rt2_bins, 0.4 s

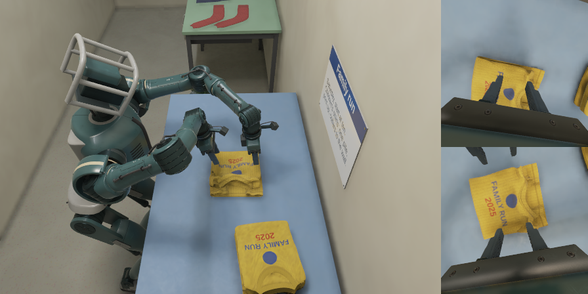R 407 6 905, 32 -2 -95, -2 -100 1, 48. L 561 2 903, 14 0 -99, 0 -100 0, 48. Base. Camera 455 -904 1906, -2 69 -72, 100 0 -3

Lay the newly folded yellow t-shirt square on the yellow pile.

0 128 159 139 127 130 128 140 128 159 139 128 128 128 139 128 128 128
